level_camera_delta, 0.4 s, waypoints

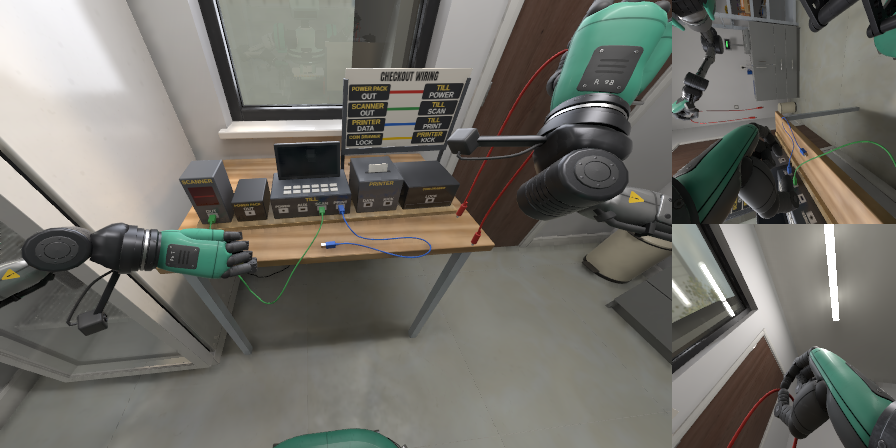R 309 25 367, 50 5 87, 0 -100 5, 0, tips 18 39 107, 19 52 109, 7 44 64, -10 43 56, -22 42 51. L -182 346 280, 22 65 73, -96 0 29, 17, tips 17 -24 106, 17 -70 107, 6 -43 74, -10 -40 66, -22 -39 60. Base. Head -6 34. Camera 1283, 1 68 73, 100 -1 0

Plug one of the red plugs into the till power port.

R397500516498479501501t500505497i501495496m500500500r500500500l501500500 L532490509500497500501t500500500i500500500m500500499r500500499l500499499 B500500500 E500500
